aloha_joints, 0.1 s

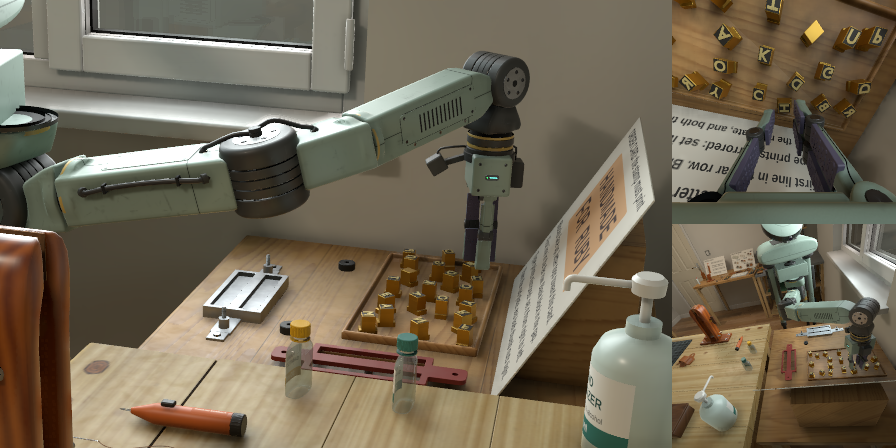R joints 23 101 -81 61 -85 103 -141, 858 85 70, 0 0 -100, 0 100 0, 24. Torso joints 575. Base. Camera 635 -1395 585, 1 95 -31, 100 0 4
[0.406, 1.769, -1.414, 1.059, -1.475, 1.802, -2.467, 0.20, 0.575, 0.000, 0.000, 0.000]

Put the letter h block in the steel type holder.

[0.405, 1.767, -1.413, 1.052, -1.473, 1.802, -2.468, 0.20, 0.575, 0.000, 0.000, 0.000]
